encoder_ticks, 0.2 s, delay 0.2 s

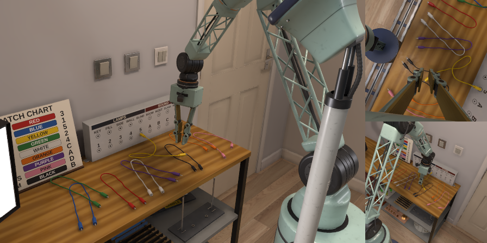R joints 2 27 119 11 37 -117, 660 18 120, -2 12 -99, 96 28 1, 18. Torso joints 30. Camera -284 1011 849, 62 -66 -43, -71 -70 4
2070,2354,3397,2176,2465,712,18,30

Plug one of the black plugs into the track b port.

2069,2325,3460,2122,2475,321,18,30
